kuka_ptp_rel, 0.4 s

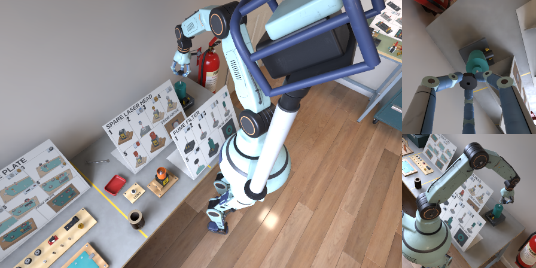R joints 39 33 95 6 43 -141, 439 -342 239, 10 -4 -99, -14 99 -6, 26, tips 0 -21 146, 18 11 146, -19 10 146. Torso joints 318. Base. Camera 72 664 1121, 13 -58 -80, -95 -29 6

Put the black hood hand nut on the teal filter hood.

PTP_REL {A1 -1.33, A2 -1.50, A3 2.81, A4 -0.16, A5 -1.42, A6 1.33}
GRIP(11.5)
